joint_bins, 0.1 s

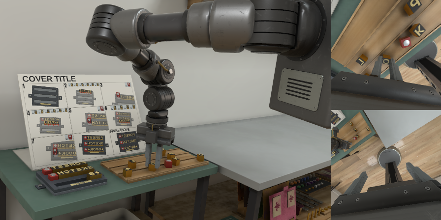R joints 140 3 -89 116 -66 45 -146, 317 8 451, 0 0 -100, 0 -100 0, 110. L joints 84 45 -115 107 -63 -12 -70, 450 321 33, 0 0 -100, -65 -76 0, 20. Torso joints 804. Camera -509 710 430, 90 -39 -21, -37 -92 10

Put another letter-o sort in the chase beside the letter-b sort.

128 128 128 128 128 128 128 255 130 128 128 130 126 129 129 0 128
